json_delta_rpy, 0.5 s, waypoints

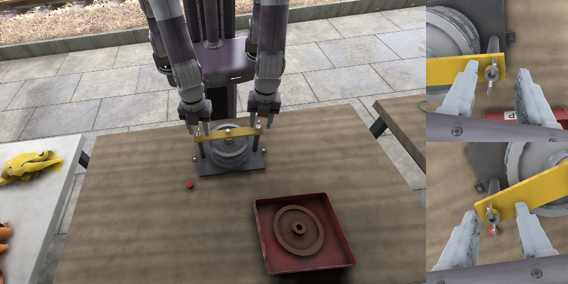R 407 -94 179, 0 0 -100, 26 97 0, 44. L 406 115 177, -1 0 -100, 26 97 0, 44. Base. Camera 855 -45 716, -59 -1 -81, 9 99 -8

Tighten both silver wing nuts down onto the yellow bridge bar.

{"right": {"position": {"x": -4.3, "y": 39.4, "z": 0.3}, "rotation": {"roll": 0.1, "pitch": 0.1, "yaw": 8.2}, "grip": 0.46}, "left": {"position": {"x": -4.3, "y": 39.3, "z": 0.8}, "rotation": {"roll": -0.2, "pitch": -0.2, "yaw": 8.6}, "grip": 0.46}}
